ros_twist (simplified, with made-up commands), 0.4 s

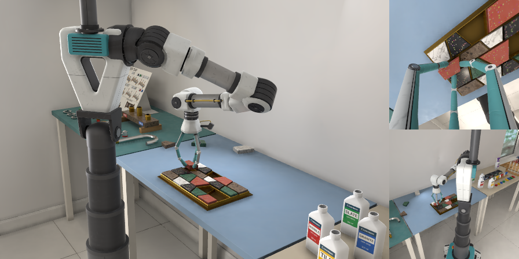R 323 -250 49, 0 0 -100, -97 26 0, 33, tips 0 -23 199, 19 11 199, -21 12 199. Base. Camera -1282 -682 752, 92 24 -31, 25 -97 0

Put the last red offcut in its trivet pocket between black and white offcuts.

twist: {linear: {x: 0.001, y: -0.001, z: -0.021}, angular: {x: 0.00, y: -0.02, z: 0.02}}
gripper: {position: 0.019}
thumb: {thumb_x: 0.000, thumb_y: 0.000, thumb_z: 0.000}
index: {index_x: 0.000, index_y: 0.000, index_z: 0.000}
middle: {middle_x: 0.000, middle_y: 0.000, middle_z: 0.000}
cmd_vel: {linear: {x: 0.000, y: 0.000}, angular: {z: 0.000}}
